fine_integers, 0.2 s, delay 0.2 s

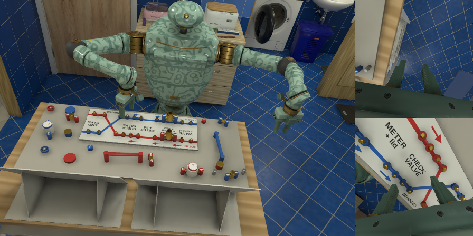R 430 -228 117, -1 1 -100, 91 -40 -1, 69. L 512 477 173, -1 1 -100, -12 99 1, 34. Base. Camera 1433 -48 1045, -73 5 -68, -4 99 11
43037,-22796,11657,-26257,-17118,23,6855,51160,47738,17291,1904,-31277,-128,3434,0,0,0

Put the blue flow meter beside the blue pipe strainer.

45833,-33530,11199,-28132,-14018,41,6855,51145,47753,17284,1905,-31275,-140,3434,-4,-11,-5
